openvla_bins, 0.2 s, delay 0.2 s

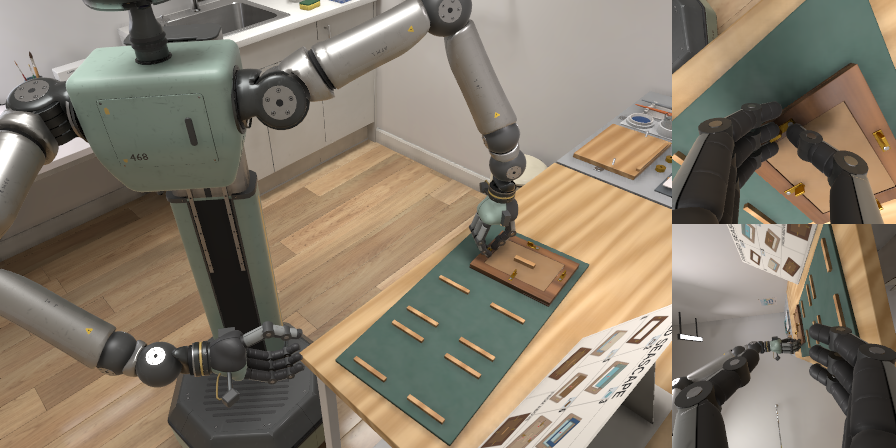R -79 223 945, 98 -9 19, -5 77 63, 49, tips 0 -34 145, 23 33 147, 0 33 147, -23 33 147. L 379 51 1274, 3 78 63, 99 -9 6, 6, tips 0 12 144, 23 -11 146, 0 -12 147, -23 -12 147. Base. Camera 904, -6 -77 -63

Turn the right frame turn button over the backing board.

128 128 128 128 128 128 101 128 128 128 128 128 128 128 128 128 128 128 128 128 128 128 125 105 110 15 128 129 128 128 128 128 128 129 127 128 128 128 128 128 128
